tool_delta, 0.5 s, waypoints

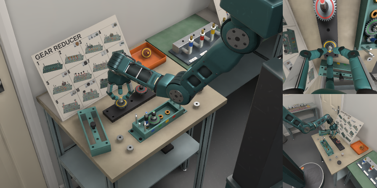R -99 1152 1150, 0 100 0, 7 0 -100, 20, tips 0 -18 152, 16 9 152, -16 10 152. Base. Camera 1243, -1 71 71, 100 1 0

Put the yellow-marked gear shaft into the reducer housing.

R500500519500500500487t500508500i494496500m506496500 B500500500
